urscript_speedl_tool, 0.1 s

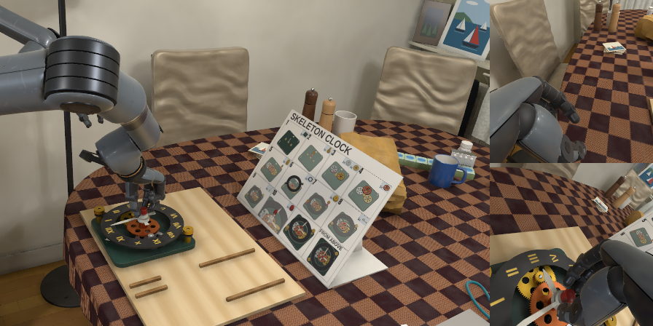R -171 644 1012, 2 100 -1, 46 0 89, 23, tips 16 27 124, 25 67 124, 6 67 125, -13 40 67. L -365 561 1308, 45 84 -29, -40 -10 -91, 13, tips 16 -26 123, 25 -67 125, 6 -43 74, -13 -40 67. Base. Camera 736, 5 44 90, 99 -11 0

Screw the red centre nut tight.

speedl(in_tool([0.000, 0.000, 0.000, 0.00, 0.00, 0.00]), a=5) # right
rq_move(215) # right
set_thumb([0.000, 0.010, 0.000]) # right
set_index([0.000, -0.010, 0.000]) # right
set_middle([0.000, -0.020, 0.000]) # right
set_ring([0.000, 0.000, 0.000]) # right
speedl(in_tool([0.000, 0.000, 0.000, 0.00, 0.00, 0.00]), a=5) # left
rq_move(219) # left
set_thumb([0.000, 0.000, 0.000]) # left
set_index([0.000, 0.000, 0.000]) # left
set_middle([0.000, 0.000, 0.000]) # left
set_ring([0.000, 0.000, 0.000]) # left
set_base([0.000, 0.000, 0.00])
